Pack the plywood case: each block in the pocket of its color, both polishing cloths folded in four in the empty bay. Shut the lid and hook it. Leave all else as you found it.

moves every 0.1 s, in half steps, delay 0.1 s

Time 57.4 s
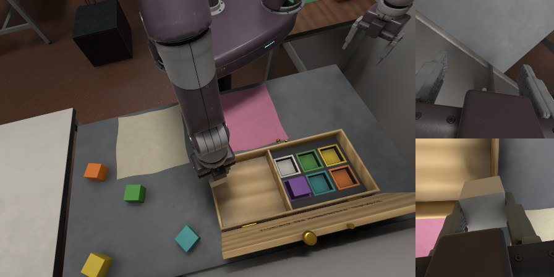C562 R498644295499600500406499465050e490522321 L611629385500600500433500574094e583509399

R605498524501508498500
R607500525501508498500
R608500523499508497500
R605498524501508496500
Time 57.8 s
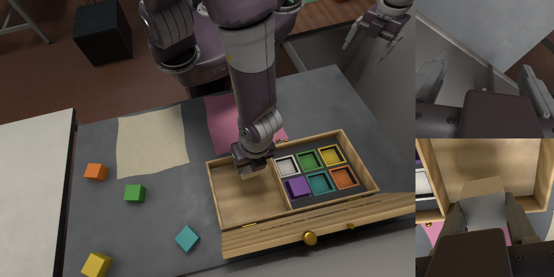C562 R521644300498600499404498472050e505524326 L612629385500600500433500574094e583509399

R607500525502508497500
R602506524501508498500
R581532517499506497500
R555558511499504497500
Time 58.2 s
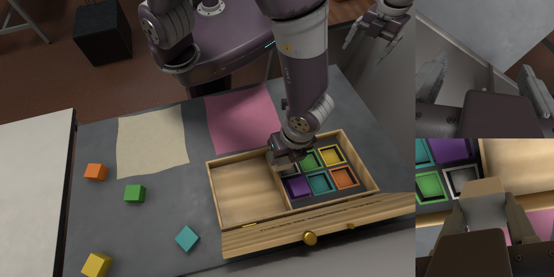C562 R544645304499600500403499478050e517531329 L612629385500600500433500574094e583509399

R527560507
R508548503
R499526502
hold
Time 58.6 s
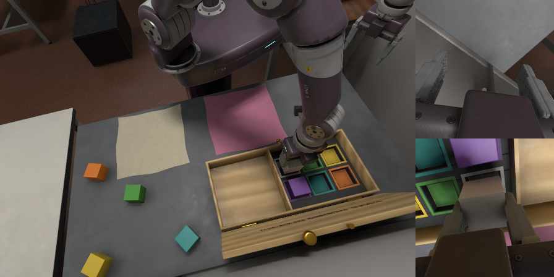C562 R550657305500600500402500479050e522539328 L612629385500600500433500574094e583509400

R498500503
hold
hold
hold
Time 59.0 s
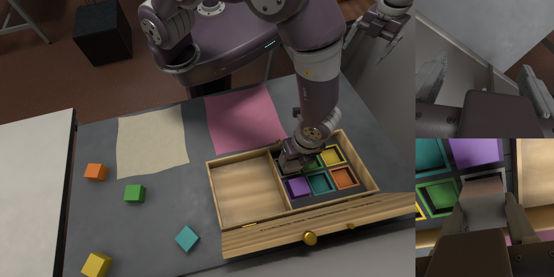C562 R550658306500600500402500479050e522539328 L612629385500600500433500574094e583509399

R496498499
R494498501
hold
R497498501
hold
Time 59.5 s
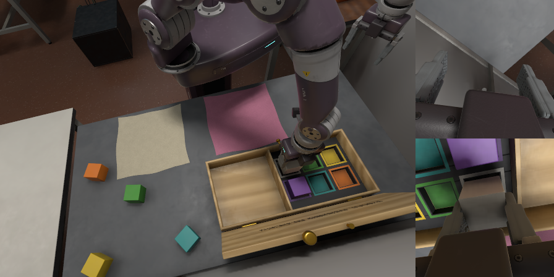C562 R549658306500600500402500479050e522539328 L612629385500600500433500574094e583509399

hold
R497500501
R496506502
R498508503
R498508503501500498500
R499508502
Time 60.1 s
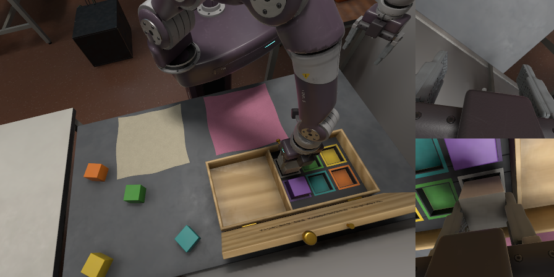C562 R549659306500600500402500479050e522541327 L612629385500600500433500574094e583509399

R497510501
R497510501
R497508501
R497508501
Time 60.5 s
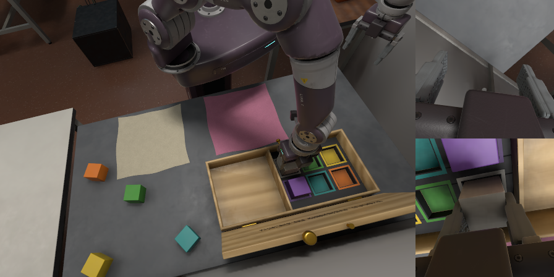C562 R549662306500600500402500479050e523543326 L612629385500600500433500574094e583509399

R499508502
R499510502
R497510501
R497508501
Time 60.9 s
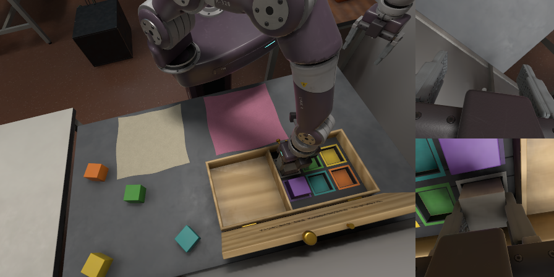C562 R549664306500600500402500479050e524545326 L612629385500600500433500574094e583509399

hold
hold
R497500501500500500511
R497496501
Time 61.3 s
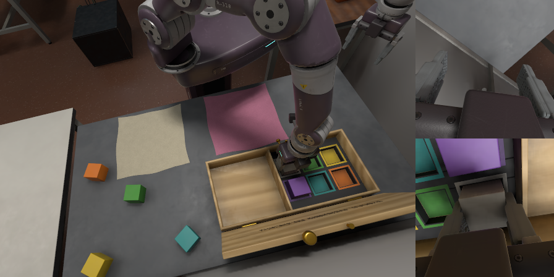C562 R549665306500600500402500479050e524545326 L612629385500600500433500574094e583509399

R497480501
R497460501
R492436497
R482422490502496501510
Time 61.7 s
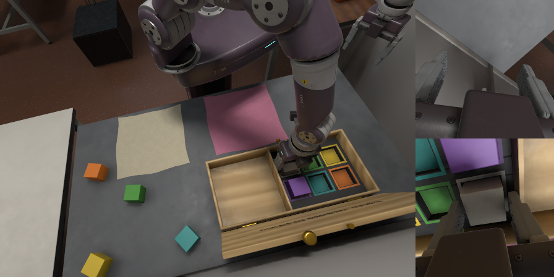C562 R549659306500600500402500479061e521538328 L612629385500600500433500574094e583509399

R454444471502490501500
R428476453500484500507
R415494444500482500500
R412500441500480500500
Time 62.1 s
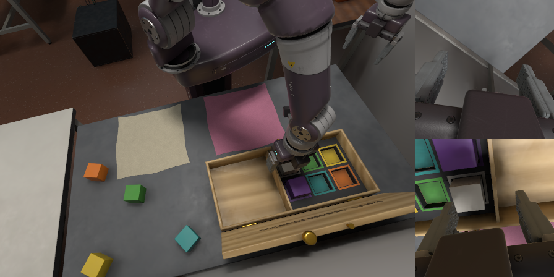C562 R538649298501600500404501470078e511531323 L612629385500600500433500574094e583510399

R412502444499480502500
R412500444499482502500
R411500446499480502500
R409502449499480502503
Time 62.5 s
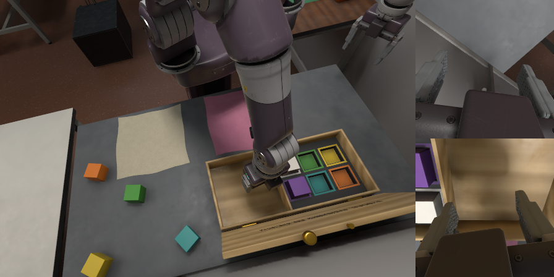C562 R519649286501600500410501457078e499531315 L612629385500600500433500574094e583509400

R405502454499480502500
R404502460499480502500
R404502460499480502500
R407502455499480502500
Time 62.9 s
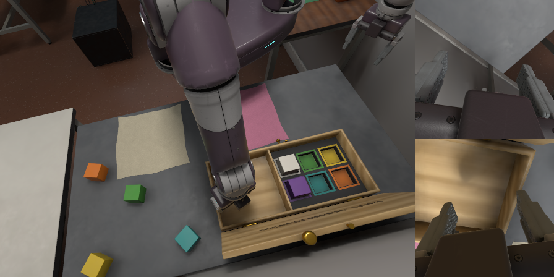C562 R498650276501600500418501443081e486532309 L611629385500600500433500574094e583509400

R413502447499482502500
R418500439499482502500
R426502434499482502500
R435502433499484502500
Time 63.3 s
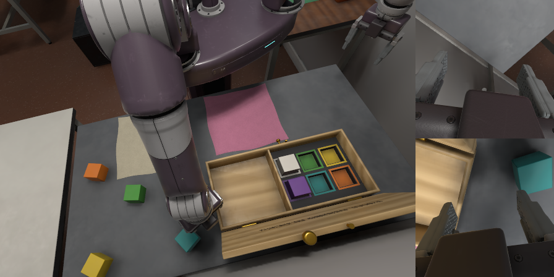C562 R479650264501600501427501432081e474536303 L611629385500600500433500574094e583509399

R448500445499488502500
R465500463499492502500
R481500482
R493498495
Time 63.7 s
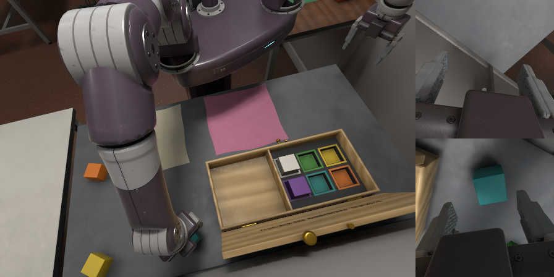C562 R470651253500600501432501426081e469541299 L611629384500600500433500574094e583509399

hold
hold
hold
hold
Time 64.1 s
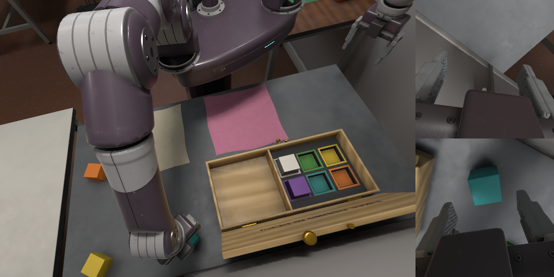C562 R469651253500600500432500426081e470541299 L611629384500600500433500574094e583509399

hold
R502498501
hold
R501498503
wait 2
R496518502
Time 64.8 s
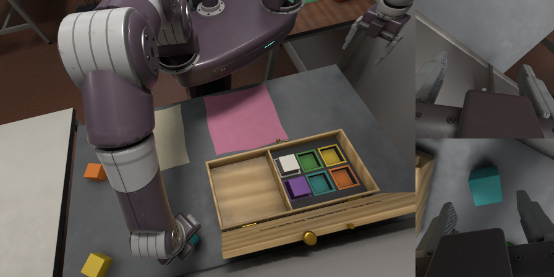C562 R469651253500600500432500426081e470541299 L611629385500600500433500574094e583509399

R493540503
R493556503
R495560504
R498552503
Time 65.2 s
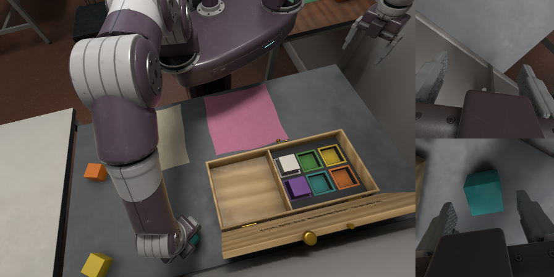C562 R468662253500600501432501426081e469550296 L611629384500600500433500574094e583509399

R501540503
R501522503
R501506503
hold
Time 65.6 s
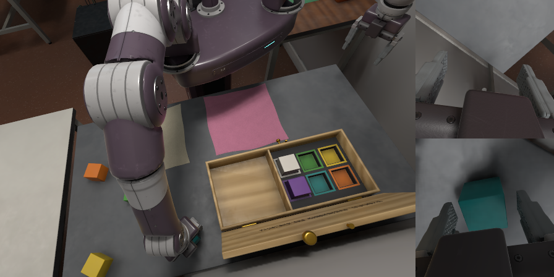C562 R468668253500600501432500426081e469554294 L611629384500600500433500574094e583509399

R499496502498498499460
R499498502498498499460
R499498502500500500460
R500498500500500500460
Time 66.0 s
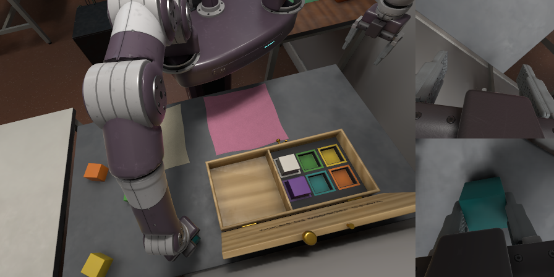C562 R468668253500600500433500426050e469554295 L611629385500600500433500574094e583509399

R500494500500500500490
R501476503500500500490
R501454503500500500490
R501426503
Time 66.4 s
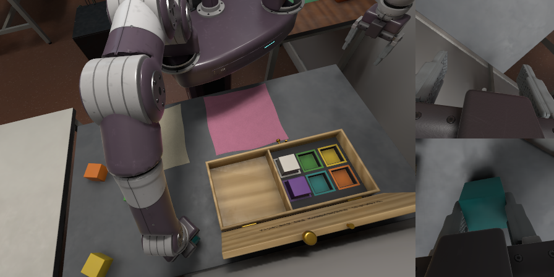C562 R468663253500600500433500426050e469550296 L611629384500600500433500574094e583509399

R506406509500502500500
R527412528500506500500
R550430547502510501500
R569460562502512501500
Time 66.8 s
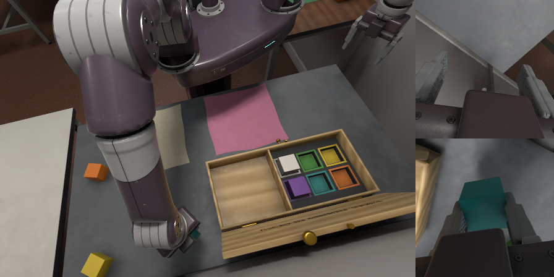C562 R474645258500600499430499429050e473534304 L611629385500600500433500574094e583509399

R579486572503514499500
R587496568503516499500
R590498560501518498500
R597500550501518498500e561488518 Le499500502
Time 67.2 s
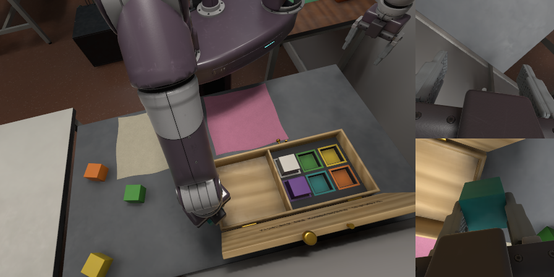C562 R493644272499600499422499438050e484528311 L611629385500600500433500574094e583509399

R602498542501518498500
R604500533501518498500
R607500528501518498500
R608498526501518498500
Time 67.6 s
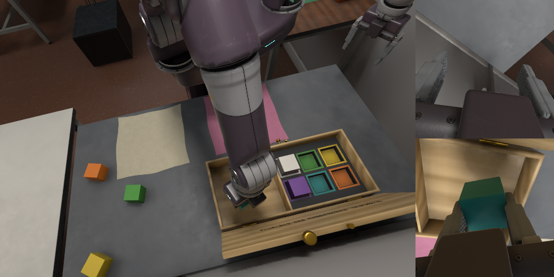C562 R516644279499600500414499449050e498529315 L612629385500600500433500574094e583510400

R607498525499516497500
R607498525499518497500
R607498525499518497500
R607500525501518498500
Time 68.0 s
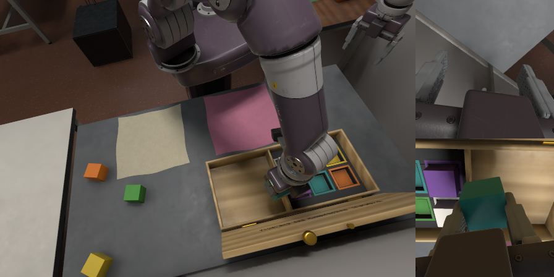C562 R540644285499600500408499462050e512533319 L612629385500600500433500574094e583510400

R607500525501518498500
R606500527499518497500
R603506527499516497500
R585530522499514497500
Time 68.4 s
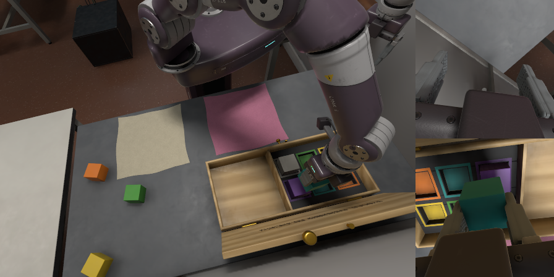C562 R564644290499600500403499474050e524541324 L612629385500600500433500574094e583510400

R557556515499510497500
R529562508499506497500
R509550501
R499526502
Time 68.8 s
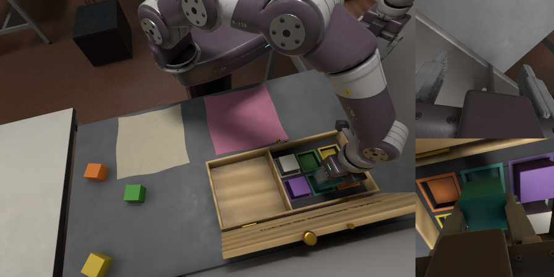C562 R572656292499600500402499479050e530553324 L612629385500600500433500574094e583510400

hold
hold
R497500501
hold
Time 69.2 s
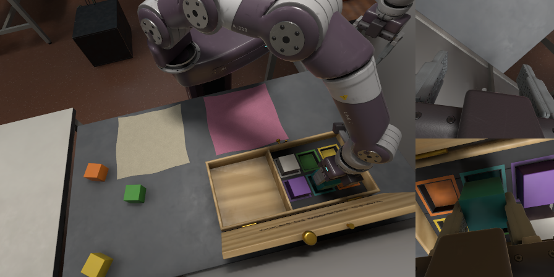C562 R572658292500600500402500479050e530553324 L612629385500600500433500574094e583510400

R497502498
R497506498
R497508498502500501500
R497508498
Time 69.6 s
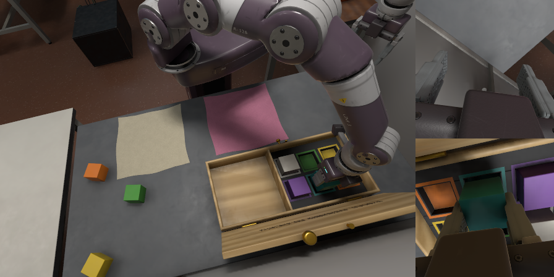C562 R572659291499600500402500479050e530555323 L612629385500600500433500574094e583510400

R497508501
R497510501
R497510501
R497508501
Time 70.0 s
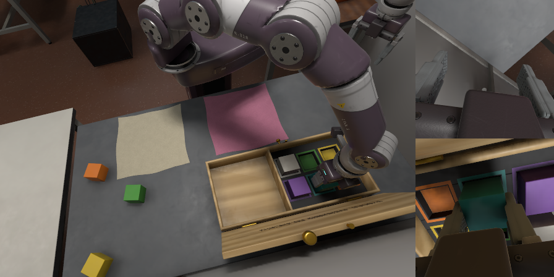C562 R572662291499600500402499479050e530557322 L612629385500600500433500574094e583510400

R497508501
R497510501
R497510501
R499508502
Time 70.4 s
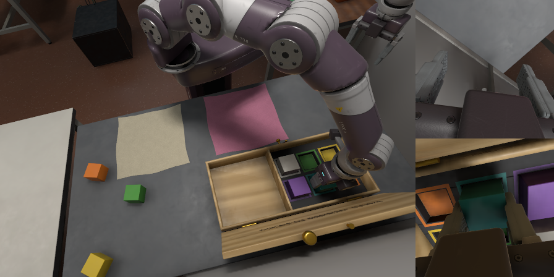C562 R571664291499600501402499479050e531559322 L612629385500600500433500574094e583510400

R499508502
hold
hold
hold
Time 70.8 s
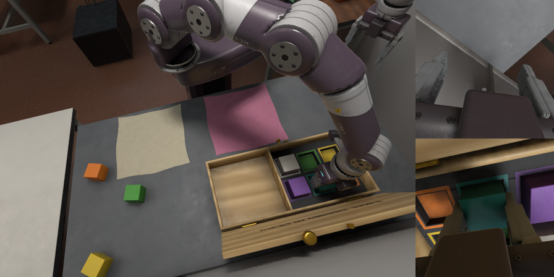C562 R572665291500600500402500479050e531560322 L612629385500600500433500574094e583510400

R497502501500500500511
R497498501
R499478502
R496454502
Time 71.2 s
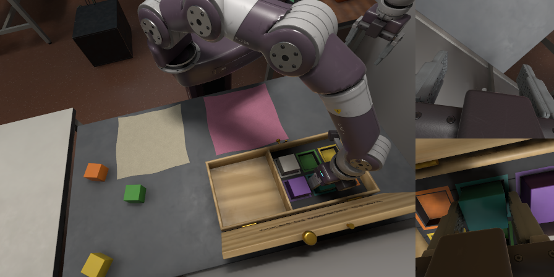C562 R572664291500600500402500479061e531559322 L612629385500600500433500574094e583510400

R487432501
R474420499500500500511
R441444498502502501500
R407476497502504501506
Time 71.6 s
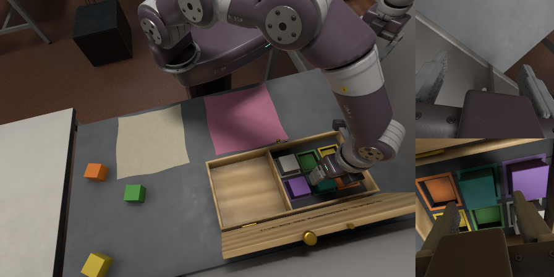C562 R565650291500600500402500480072e525544323 L612629385500600500433500574094e583510400

R393494497500506500500
R389498496
R390500497502504501500
R392500498502506501500
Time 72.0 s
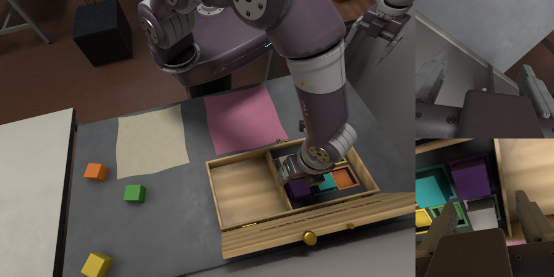C562 R542649290501600500401501483078e514535320 L612629385500600500433500574094e583510400

R390500497
R390500497499504502503
R390500497499506502500
R390500497501506503500
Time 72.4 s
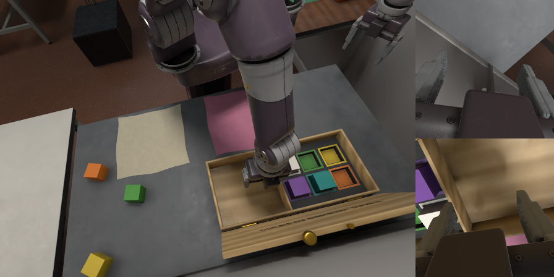C562 R518649290501600500401501487081e501530317 L612629385500600500433500574094e583510400

R390500497501504503500
R390502497499504502500
R393500497499506502500
R392500498501506503500
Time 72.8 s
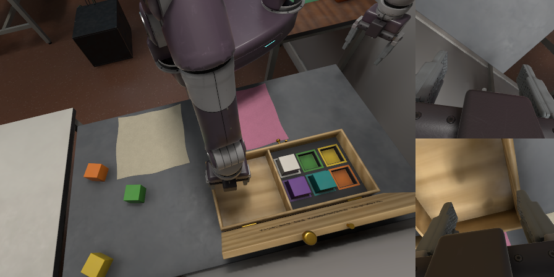C562 R495650289501600500400501490081e486527314 L611629385500600500433500574094e583510400

R390500497501504503500
R393502497501504503500
R393502497499504502500
R393500497499506502500
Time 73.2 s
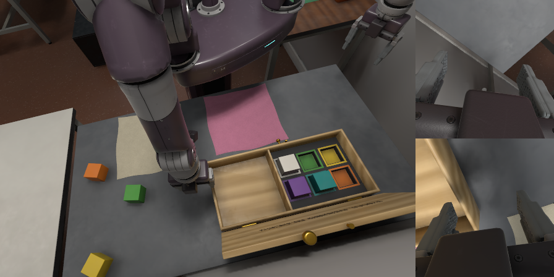C562 R471650288501600500400501493081e470527312 L611629385500600500433500574094e583510400

R390500497
R390500497501504503500
R390500497501506503500
R391500495
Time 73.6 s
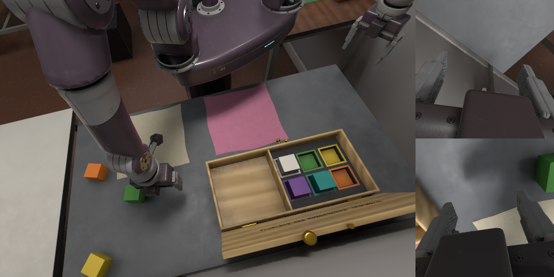C562 R447650287501600501400501497081e454528313 L611629385500600500433500574094e583510400

R394500495499504502500
R400500497499506502500
R421500499
R444500500
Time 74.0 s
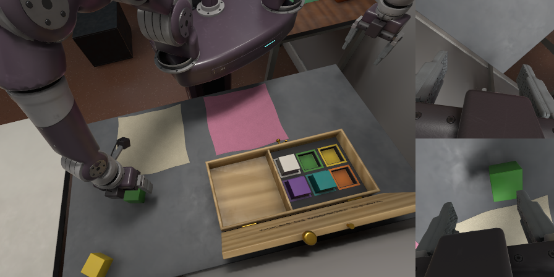C562 R427651287501600500400501500081e441531315 L611629385500600500433500574094e583510400

R470500501
R490498500
hold
hold
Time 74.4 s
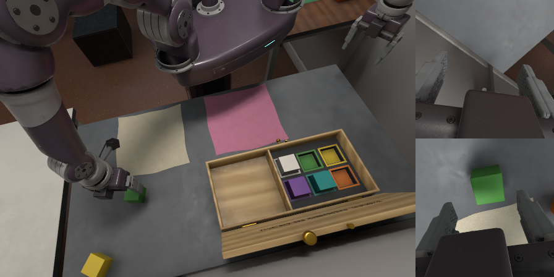C562 R423651287501600500400501500081e439531315 L611629385500600500433500574094e583510400

R496518502
R492542504
R493556507
R494558505
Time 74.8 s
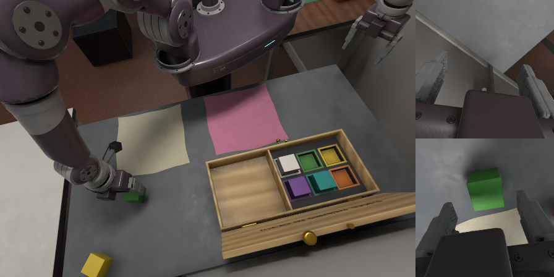C562 R422659287501600500400501500081e437538312 L611629385500600500433500574094e583510400

R498552503
R501540503499502502500
R501520503
hold
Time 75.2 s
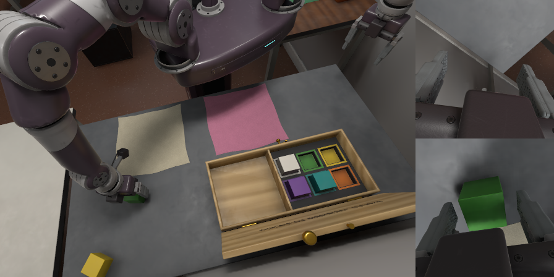C562 R422668287500600500400500501081e435546309 L611629384500600500433500574094e583510400

hold
R501498503500500500460
R501500503500500500460
R500498500500500500460
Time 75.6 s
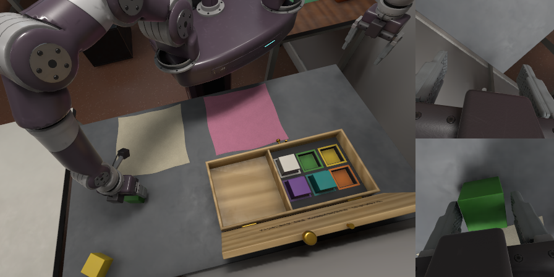C562 R422668287500600500400500501050e435546309 L611629385500600500433500574094e583510400

R499498502500500500490
R499496502500500500490
R501478503500500500490
R502454501
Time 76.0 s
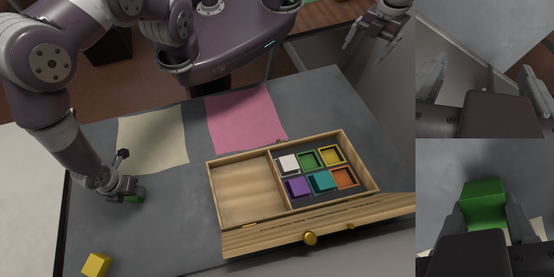C562 R421666287500600500400500501050e435544310 L611629384500600500433500574094e583510400

R503426502
R510408502
R535412505500498500500
R566430507500496500500
